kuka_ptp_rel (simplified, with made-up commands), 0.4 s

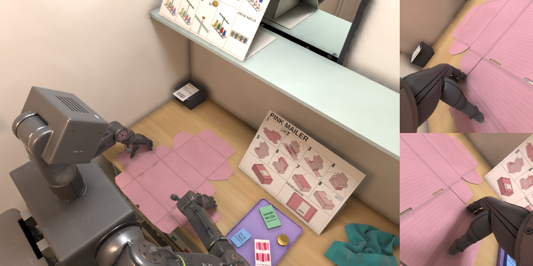R joints 42 23 -90 95 12 -68 77, 419 -7 868, -11 -2 -99, 98 18 -11, 81, tips 13 -10 103, 18 89 104, 4 90 105, -11 90 102, -24 88 86. L joints -13 28 9 96 35 -58 -13, 403 386 868, -12 3 -99, -99 10 12, 81, tips 13 10 103, 18 -86 105, 3 -90 105, -11 -90 102, -24 -88 86. Torso joints 901. Base. Camera 31 -453 2052, 42 49 -77, 76 -65 0

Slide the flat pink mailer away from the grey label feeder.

R: PTP_REL {A1 -1.85, A2 5.08, A3 -1.05, A4 6.44, A5 -2.28, A6 -0.44, A7 0.03}
R: SET_middle({middle_x -1.0, middle_y -0.4, middle_z 1.0})
L: PTP_REL {A1 -7.74, A2 -3.10, A3 1.41, A4 7.95, A5 -3.93, A6 0.49, A7 3.83}
L: SET_index({index_x -0.9, index_y -2.6, index_z -1.5})
